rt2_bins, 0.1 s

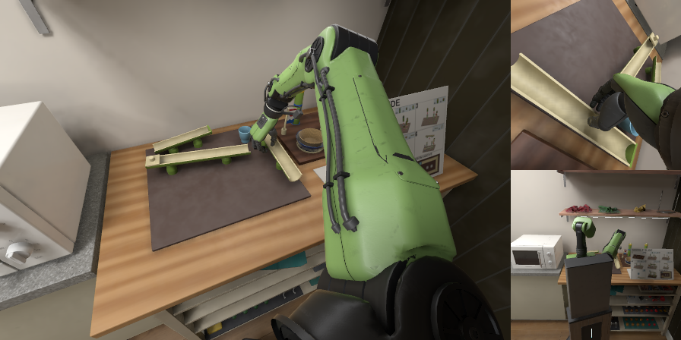R 556 -485 65, 7 -40 -91, 27 89 -37, 19, tips 15 30 124, 24 64 126, 6 64 125, -10 40 66. Base. Head -40 45. Camera 112 -53 554, 54 -45 -70, -64 -77 0

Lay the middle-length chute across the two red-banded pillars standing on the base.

0 128 128 128 128 128 128 204 128 128 128 128 128 128 128 128 128 128 128 128 128 128 128 128 128
